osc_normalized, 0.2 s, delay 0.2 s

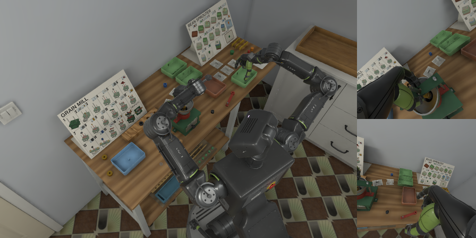R 438 -311 320, 4 25 -97, 98 -18 -1, 53, tips 15 0 125, 15 92 125, 7 44 74, -10 40 66, -21 39 60. L 529 -20 200, 0 -2 -100, -98 -20 0, 23, tips 15 -27 124, 23 -65 125, 6 -64 125, -10 -43 56, -22 -41 51. Base. Camera -218 490 1287, 49 -31 -81, -55 -83 -1

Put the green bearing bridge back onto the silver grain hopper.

[0.000, 0.000, 0.000, 0.000, 0.000, 0.000, -0.10, 0.000, 0.000, 0.000, 0.000, 0.000, 0.000, 0.000, 0.000, 0.000, 0.000, 0.000, 0.000, 0.000, 0.000, 0.000, 0.001, -0.006, -0.005, 0.000, 0.002, -0.019, 0.84, 0.000, 0.000, 0.000, 0.000, 0.000, 0.000, 0.000, 0.000, 0.000, 0.000, 0.000, 0.000, 0.000, 0.000, 0.000, 0.000, 0.000, 0.000]
